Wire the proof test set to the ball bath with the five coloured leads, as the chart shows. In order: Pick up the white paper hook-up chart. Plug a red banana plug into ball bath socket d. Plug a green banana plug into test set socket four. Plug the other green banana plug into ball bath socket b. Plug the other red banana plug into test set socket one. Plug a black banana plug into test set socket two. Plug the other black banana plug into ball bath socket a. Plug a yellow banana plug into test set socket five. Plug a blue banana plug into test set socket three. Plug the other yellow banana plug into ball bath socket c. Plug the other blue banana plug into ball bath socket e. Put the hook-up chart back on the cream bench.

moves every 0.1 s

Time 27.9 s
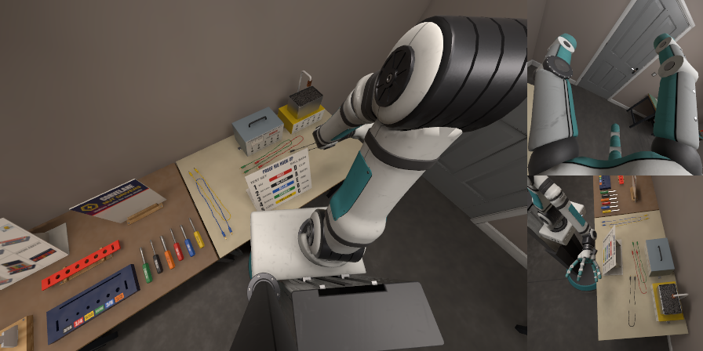C563 R611621375591507541538524411158t500410647i585472647m553573647r447573647l415472647e549529297

R501499499
R501500499503501502500t500504500i496501500m498497500r502497500l504501500
R501500499508503504500t500507500i493502500m496494500r504494500l507502500
R500501500513506507500t500510500i491503500m494492500r506492500l509503500
R499502501518508509500t500510500i491503500m494492500r506492500l509503500
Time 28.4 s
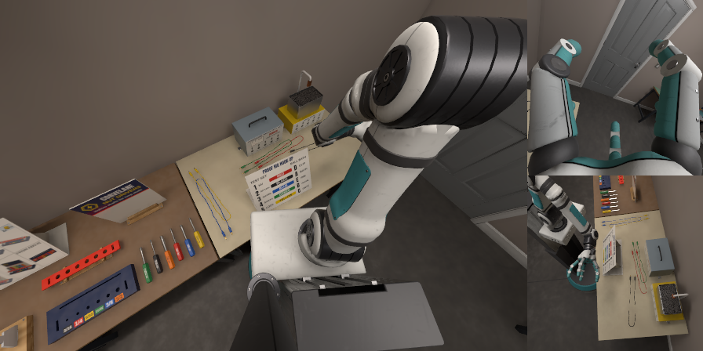C563 R611621375592508537532537413149t500417647i578474647m549567647r451567647l422474647e549530298

R499504501522509511500t500509500i490503500m494492500r506492500l510503500
R498505501525511513500t500506500i490504500m494491500r506491500l510504500
R496505502528513513500t500505500i490504500m494491500r506491500l510504500
R494507502528513513500t500505500i490504500m494491500r506491500l510503500
R493508501528513512500t500506500i490503500m493491500r506491500l510503500
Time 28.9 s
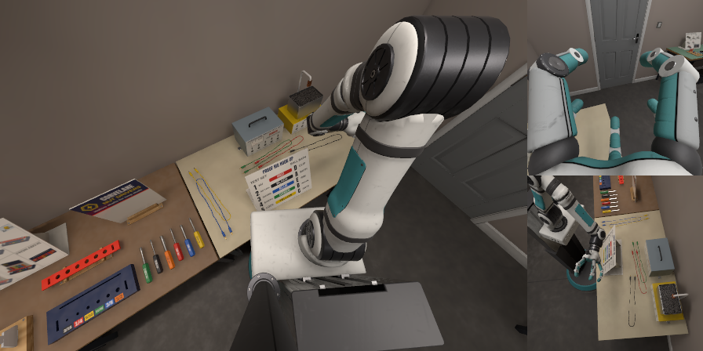C563 R609624376596516523502578438120t500429647i563480647m539554647r461554647l437480647e548532303

R492508501528514511500t500507500i489503500m493491500r507491500l511503500
R490509501528515511500t500508500i489503500m493491500r507491500l511503500
R488509501528515510500t500509500i489503500m493491500r507491500l511504500
R487510501527516509500t500509500i489504500m493491500r507491500l511504500
R486510501527516509500t500509500i489504500m493491500r507491500l511504500
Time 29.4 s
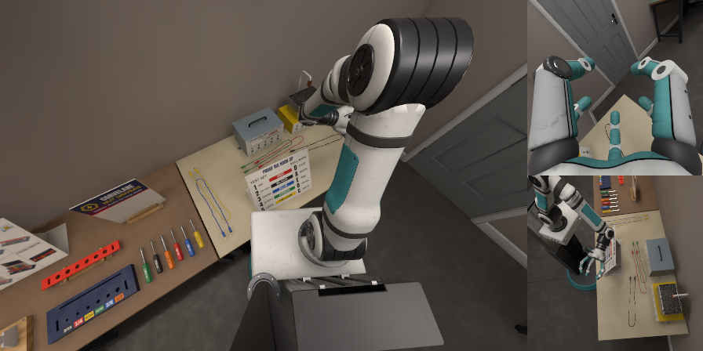C563 R602630377596527507473596491090t500441647i548484647m529540647r471540647l452485647e545534308

R484511501527516509500t500509500i495502500m497495500r503495500l505502500
R483511501527517508500t500510500i495502500m497495500r503495500l505502500
R481512501526518507500t500510500i496501500r502497500l504501500
R479512502526519507500t500506500
R478512502525520507500t500506500
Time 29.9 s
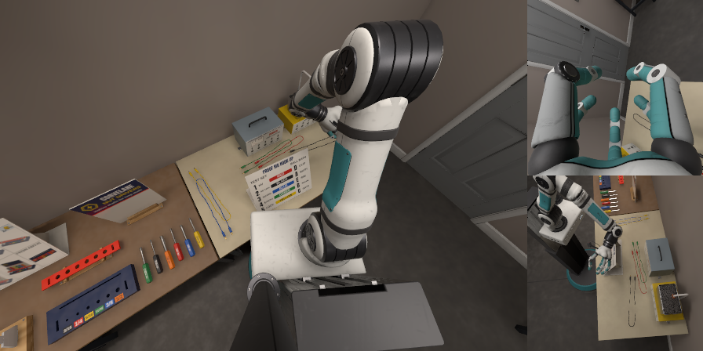C563 R590638378590543491468578554068t500456647i539487647m524533647r476533647l461487647e542537313

R477513501524520506500t500504499i495502499m497496499r503496499l505502499
R476513501524520506500t500508497i489504496m493490496r507490496l511504496
R474513501523521506500t500502500i501500500m500500499r500500499l499500500
R472512501522522505500i504499501m502503501r498503501l496499501
R471512502522523504500
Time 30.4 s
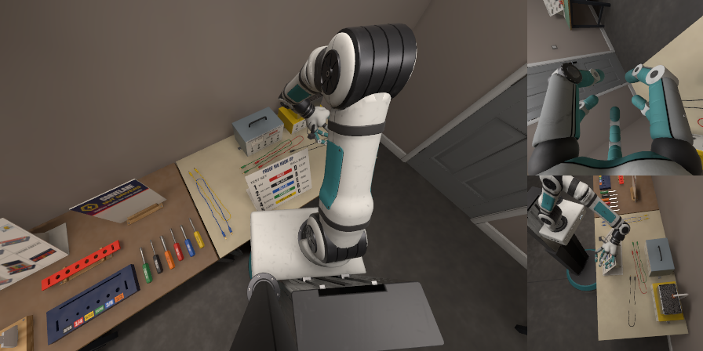C563 R574646379579558479492543590062t500461647i537488646m523531646r477531646l463488646e539540318

R470512502521523504500t500499500
R469512501520523504500
R467512501519524503500
R466511501517525503500
R465511501516525503500
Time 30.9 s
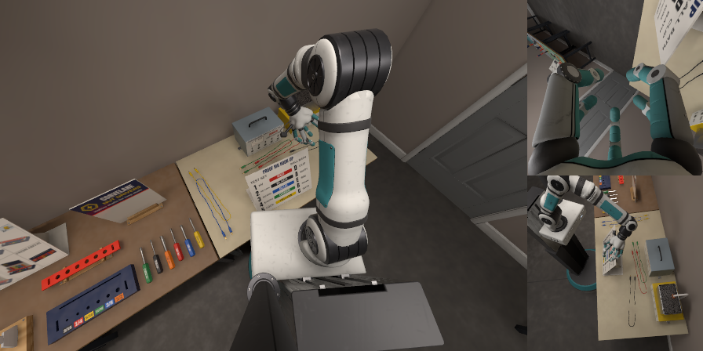C563 R555653379563571470535509593064t500460646i538488647m523532647r476532647l462488647e535543322

R464511501515526503500
R463510500514527503500
R463510499513527502500
R462510499512527501500
R461510498510527501500
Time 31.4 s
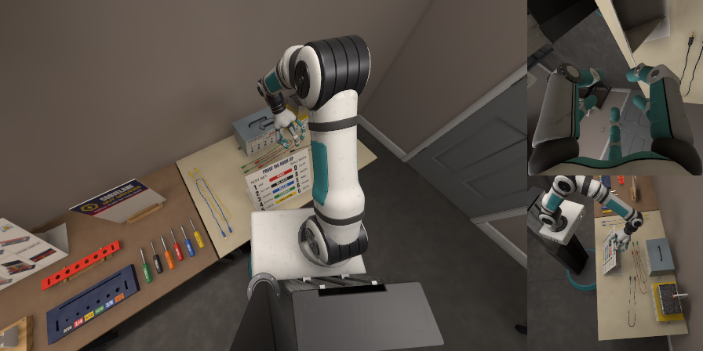C563 R533660379544581462576489564064t500460646i538488647m523532647r476532647l462488647e530547325

R463510497509526501500
R466510496507524501500
R471510495505521501500
R478511493503518500500
R486512492502513500500
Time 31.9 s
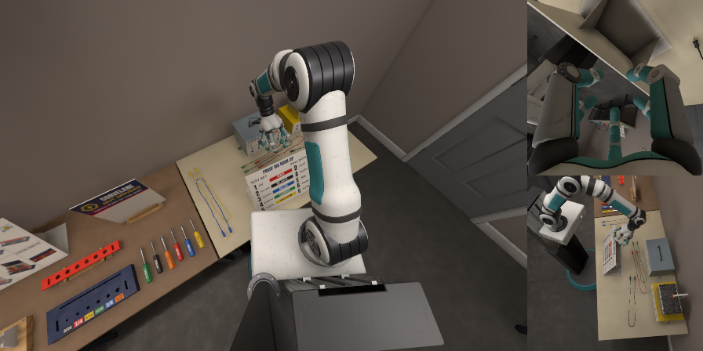C563 R516666377527585456595484527064t500460646i538488647m523532647r476532647l462488647e527550328

R493512492502508501500
R498510493501504501500
R501505495
R502501498
R502500499
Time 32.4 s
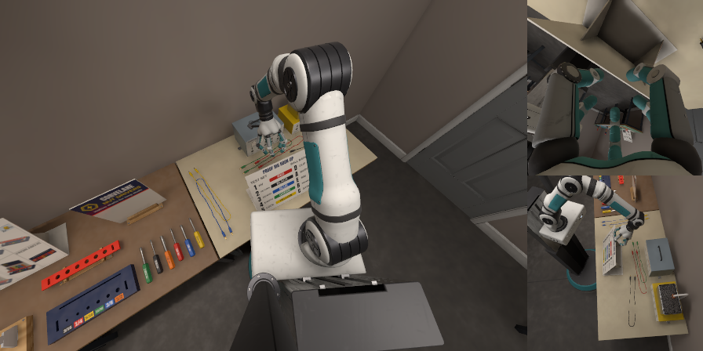C563 R514670375524586455596484522064t500460646i538488647m523532647r476532647l462488647e526551329

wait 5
R502498498
hold
hold
R502500499i499500500m499499500r501499500l501500500
R503503499t500503500i496501500m497497500r503497500l504501500
